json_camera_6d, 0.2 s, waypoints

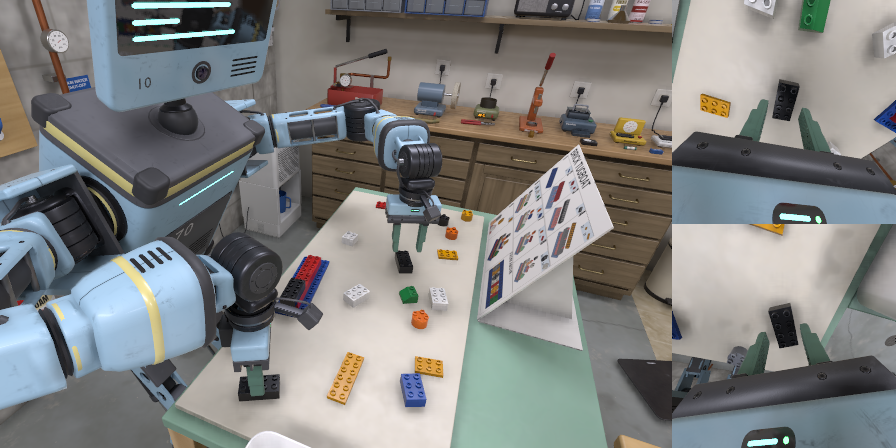R -121 232 603, -3 86 51, 11 51 -85, 44. L 164 50 890, -2 85 52, -100 -2 -2, 44. Base. Camera 571, 3 -85 -52
{"right": {"position": [-0.121, 0.232, 0.603], "rotation": [0.994, -0.029, 0.108, 0.108, 0.514, -0.851], "gripper": 0.044}, "left": {"position": [0.164, 0.050, 0.890], "rotation": [0.010, 0.519, -0.855, -1.000, -0.015, -0.022], "gripper": 0.044}, "base": [0.000, 0.000, 0.000]}

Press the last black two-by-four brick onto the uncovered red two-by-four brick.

{"right": {"position": [-0.122, 0.248, 0.613], "rotation": [0.993, -0.032, 0.116, 0.116, 0.514, -0.850], "gripper": 0.044}, "left": {"position": [0.164, 0.051, 0.890], "rotation": [0.011, 0.520, -0.854, -1.000, -0.017, -0.023], "gripper": 0.044}, "base": [0.000, -0.001, -0.001]}
